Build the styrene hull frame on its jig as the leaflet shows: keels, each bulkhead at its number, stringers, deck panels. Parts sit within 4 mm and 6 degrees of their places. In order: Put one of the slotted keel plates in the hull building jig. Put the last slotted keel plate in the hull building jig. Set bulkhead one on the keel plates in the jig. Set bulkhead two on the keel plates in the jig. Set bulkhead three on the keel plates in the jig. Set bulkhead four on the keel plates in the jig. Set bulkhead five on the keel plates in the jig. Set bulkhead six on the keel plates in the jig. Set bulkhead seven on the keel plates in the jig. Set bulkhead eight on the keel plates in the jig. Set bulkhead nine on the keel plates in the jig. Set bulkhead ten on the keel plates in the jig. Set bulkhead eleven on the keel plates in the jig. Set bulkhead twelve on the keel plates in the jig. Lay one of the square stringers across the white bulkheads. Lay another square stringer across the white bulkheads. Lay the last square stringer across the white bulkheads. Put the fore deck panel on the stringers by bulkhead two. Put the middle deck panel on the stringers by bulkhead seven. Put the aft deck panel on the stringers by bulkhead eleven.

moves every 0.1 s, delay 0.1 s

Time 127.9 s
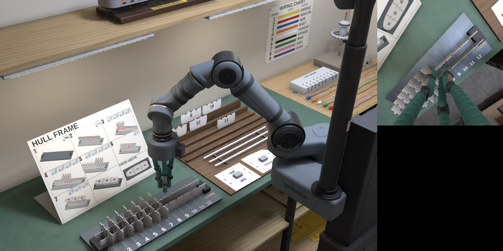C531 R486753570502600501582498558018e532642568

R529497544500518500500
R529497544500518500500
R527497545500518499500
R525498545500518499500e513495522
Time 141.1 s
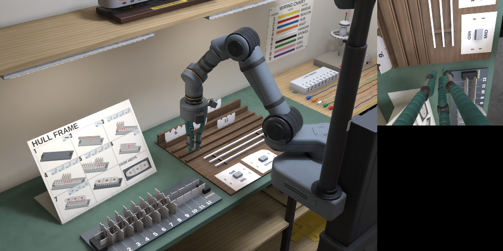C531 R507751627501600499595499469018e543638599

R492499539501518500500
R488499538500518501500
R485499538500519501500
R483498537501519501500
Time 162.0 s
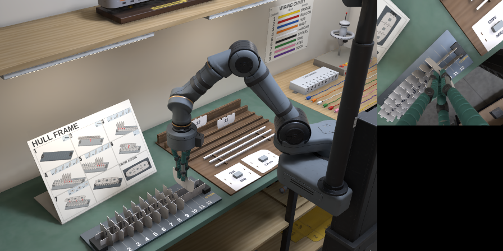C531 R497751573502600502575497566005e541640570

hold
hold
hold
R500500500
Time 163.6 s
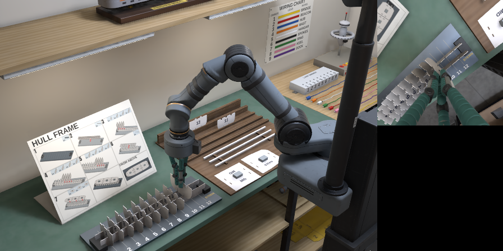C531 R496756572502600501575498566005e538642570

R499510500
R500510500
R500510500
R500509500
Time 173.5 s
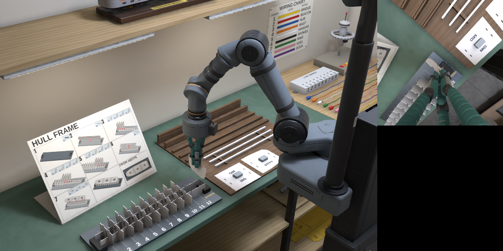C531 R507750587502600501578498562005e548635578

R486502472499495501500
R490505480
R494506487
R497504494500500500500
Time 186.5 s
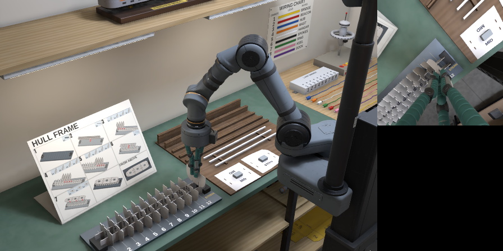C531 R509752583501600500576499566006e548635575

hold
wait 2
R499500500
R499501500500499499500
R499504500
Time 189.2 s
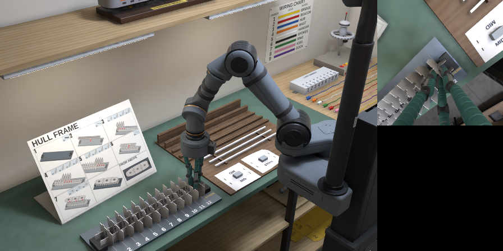C531 R508763583502600500575499566018e541640576

R501481501
R501480501
R506484508500502500500
R514492518500505500500
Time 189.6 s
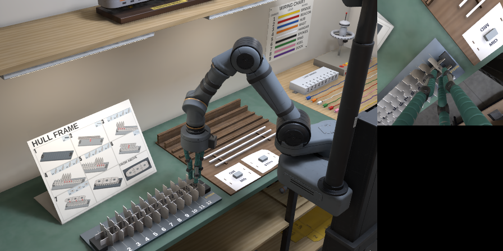C531 R510755584501600500576499565018e547636576

R520499525500509500500
R522502527500514500500
R521503526500517500500
R520503525500518499500
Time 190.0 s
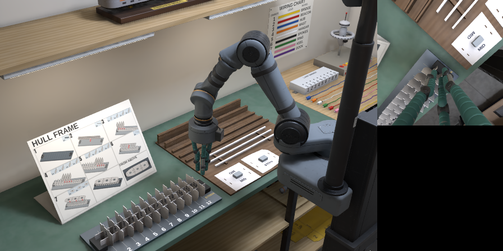C531 R517755594501600500585499553018e551634583

R520503525500518499500
R520503525500518500500
R520503525500518500500
R520503525500518500500
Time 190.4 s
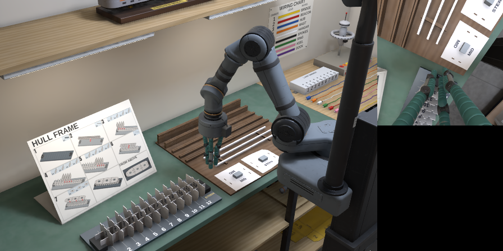C531 R527756606501600499597500524018e555633590

R520503525501518500500
R520503525501518499500e507501512
R520503525500518499500
R520503524500518500500
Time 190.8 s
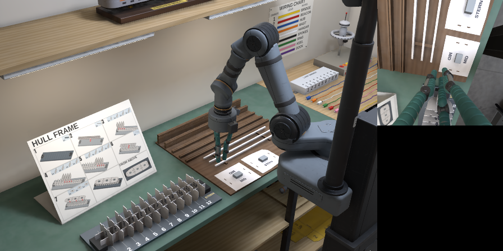C531 R536758617501600499600499497018e558633597

R520503525501517500500
R520503525501518500500
R520503524500518500500
R519503525500518500500
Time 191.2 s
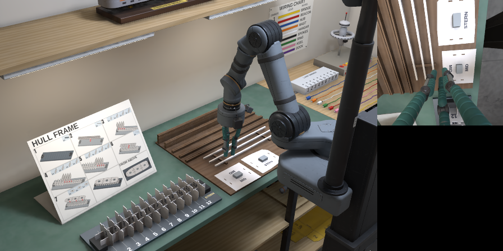C531 R544759627500600499596500470018e562633605

R520503526501518499500
R520503525501517499500
R520503524500518500500
R520503525500518500500
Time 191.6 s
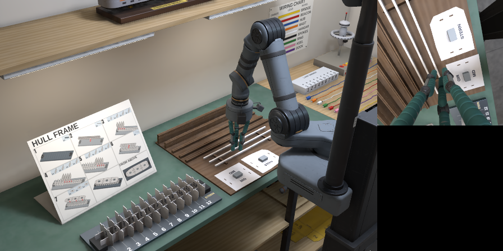C531 R552760637500600500586500449018e566634614

R520503525501517500500
R520503525501516500500
R520504524500513500500
R519506523500509500500
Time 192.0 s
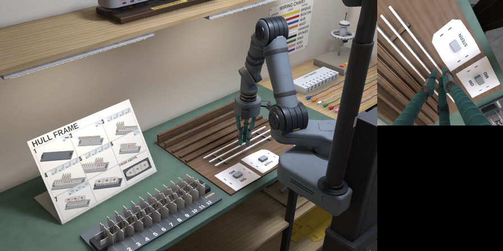C531 R560762648500600500570500429018e571636623

R515508519
R510508512501501499500
R505506506
R502503502
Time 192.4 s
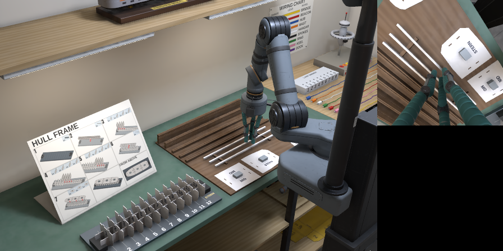C531 R566765655500600500566500425018e573638629

R500500501500500500500
R500500500
hold
hold
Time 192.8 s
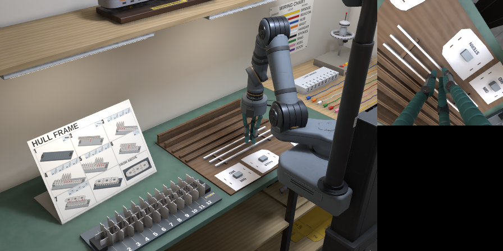C531 R566765655500600500566500425018e573638629

hold
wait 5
R499506499500500500510e498505500
R499512499
R499514499
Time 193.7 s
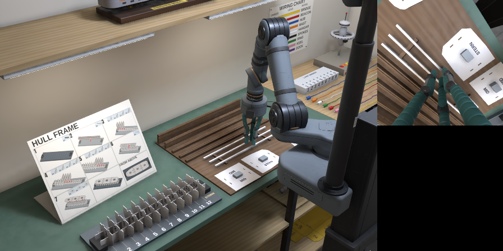C531 R566768655500600500566500425024e572640630

R499511499
R500506500
hold
R500500500
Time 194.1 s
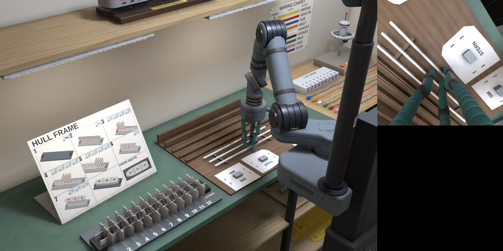C531 R566771655500600500566500425028e571642632

hold
R500500500500500500472
hold
hold
hold
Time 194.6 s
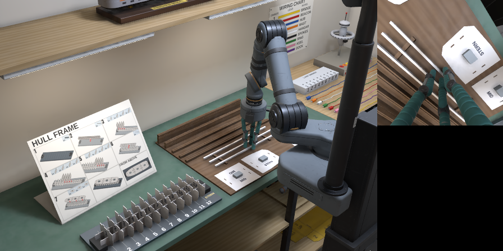C531 R566771655500600500566500425016e571642632

hold
hold
hold
hold
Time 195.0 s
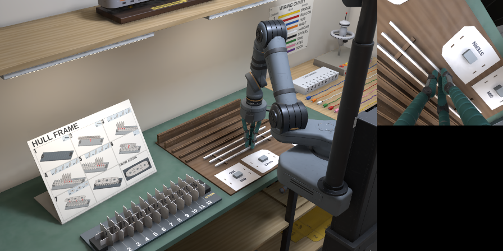C531 R566771655500600500566500425012e571642632

R500499500
R500492500
R499486498
R494484493
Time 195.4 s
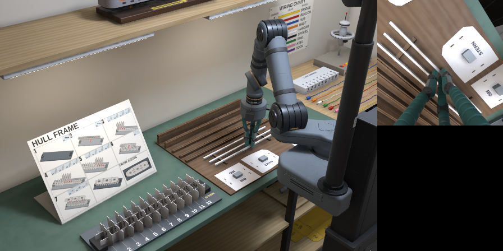C531 R565767654500600500566500425012e572640630

R487485487
R476485477
R466484468
R462484463
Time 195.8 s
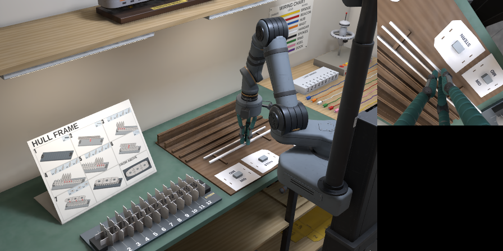C531 R554760643501600501566500425012e568635618

R461485461
R461487461
R461488462499500501500
R460491462
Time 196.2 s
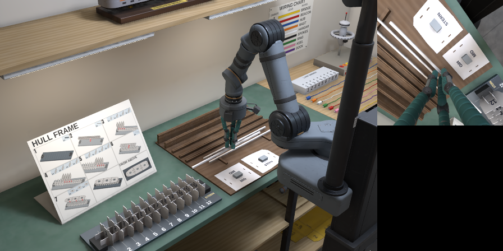C531 R539755628501600501566500425012e562633601

R459495461
R459498461
R459500460
R460500460
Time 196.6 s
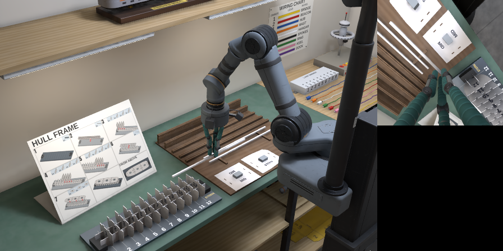C531 R520753609501600501566500425012e554634590

R460499460e482509474
R459499461e482510475
R459499461e480511478
R459499461499500501500e480512479
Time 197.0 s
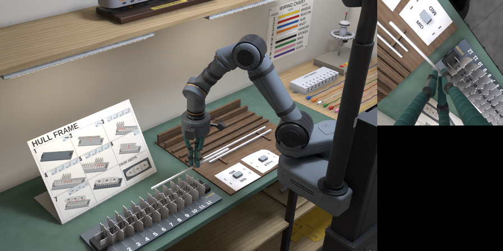C531 R502753592501600501566500425012e545639579

R460500461
R460500461
R460499461
R463499464
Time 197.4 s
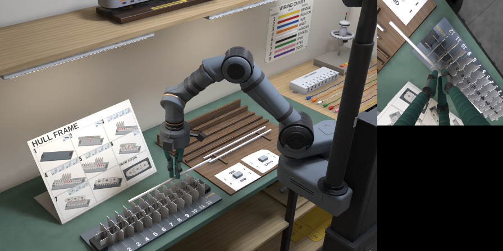C531 R485753575501600501566500425012e535646570

R467501468
R472502474
R477503479
R483505485
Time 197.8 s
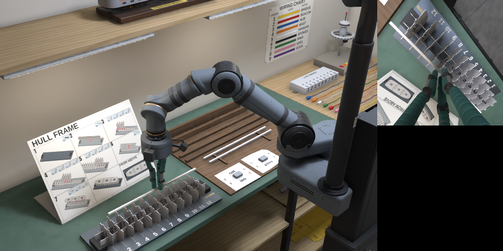C531 R475754564501600501566500425012e528654564

R489507491
R495505496
hold
hold
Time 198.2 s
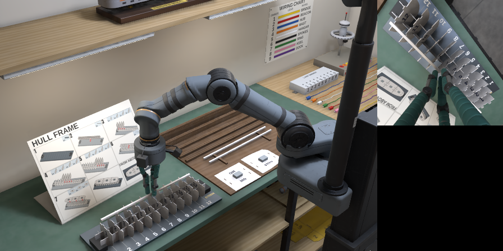C531 R472756562500600500566500425012e526657563

hold
hold
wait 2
R499503501
R498505501501500500500
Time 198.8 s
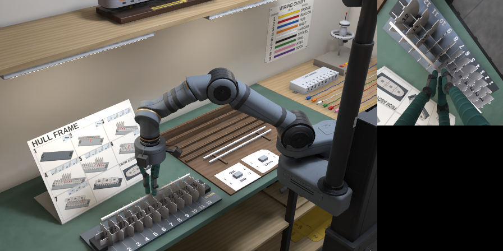C531 R472756562500600500566500425012e526657563

R499505501
R500504500
R500503500
R500503500
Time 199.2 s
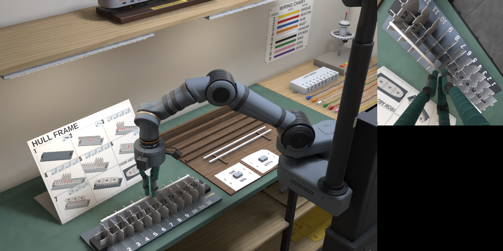C531 R471758562500600501566501425012e525659563

R500503500
R500503500
R500502500
hold
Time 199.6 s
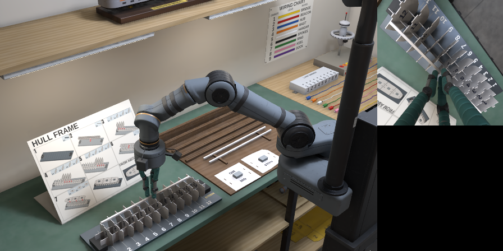C531 R471759562500600501566501425012e525659563

hold
hold
R500499500500500500510
R500499500500500500506
R500499500
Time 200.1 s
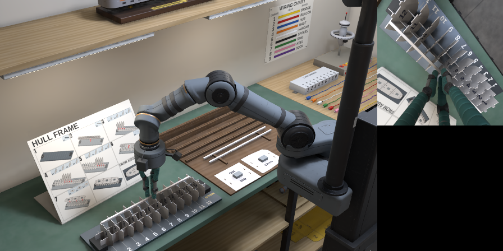C531 R471759562500600501566501425019e525659563

R500497500
R500491500
R501486501
R504486504
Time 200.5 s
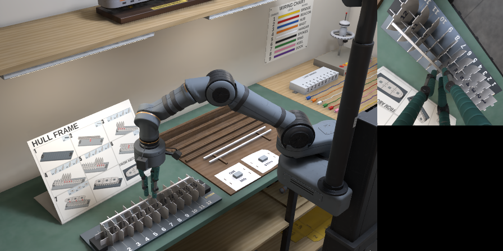C531 R471756562500600501566501425018e526657563

R509490509
R518495520
R526498530
R532501537e519481516
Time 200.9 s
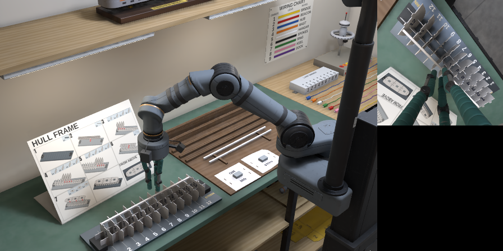C531 R477753568500600501566501425018e531650567

R535503539
R536503538
R536503540
R536504540
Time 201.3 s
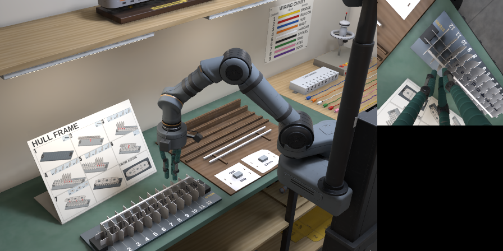C531 R494754587499600501566501425018e539643576

R536505539
R536504539
R536504540
R535504540
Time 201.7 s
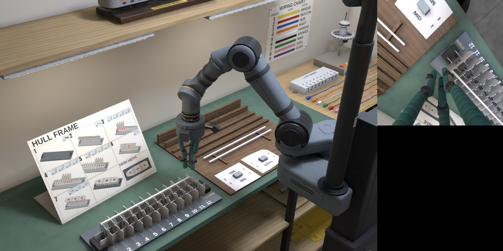C531 R510756604499600500566501425018e546638586

R535505539e514497523
R535505539e515498523
R536504538
R536504540
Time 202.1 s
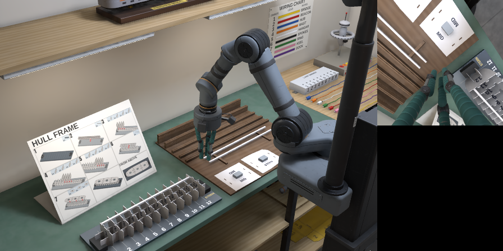C531 R525758621500600500566500425018e553637598

R535504540
R536505539
R536505539
R536504539
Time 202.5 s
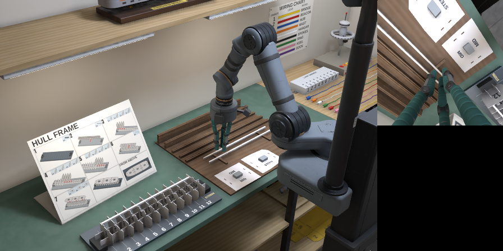C531 R540760639499600500566500425018e560637611

R535504539
R532505535
R527505530
R523505525
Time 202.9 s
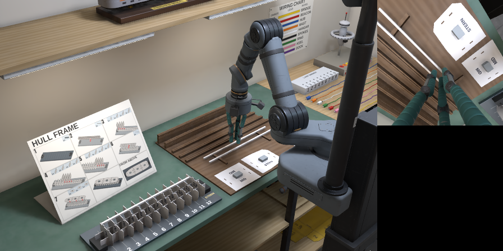C531 R554762654499600500566500425018e567638624

R519506521
R513507515
R508508509e502507507
R504505504
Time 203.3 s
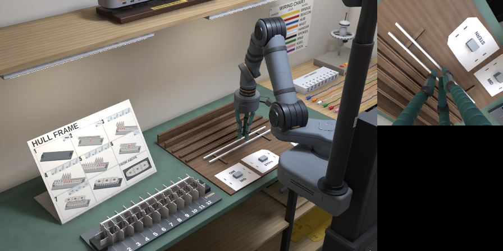C531 R560765661499600500566500425018e570640631

hold
hold
hold
hold
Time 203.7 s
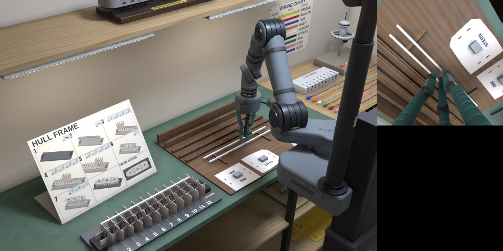C531 R561765661500600500566500425018e570641631

hold
R500507500500500500510
R499513500
R499514500
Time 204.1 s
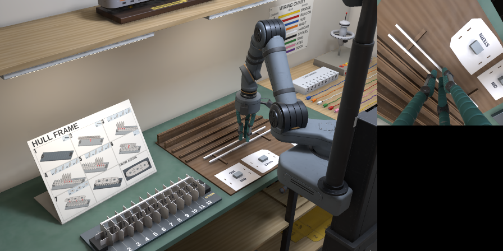C531 R561768661500600500566500425023e569642633

R500511500
R500507499
hold
hold
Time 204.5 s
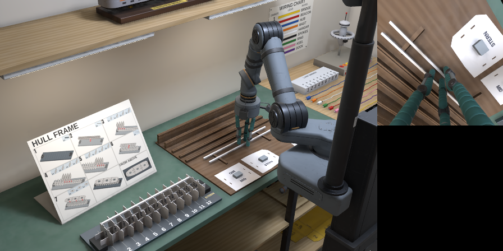C531 R560771661500600500566500425028e569644635

hold
R501500500500500500472
hold
hold
hold
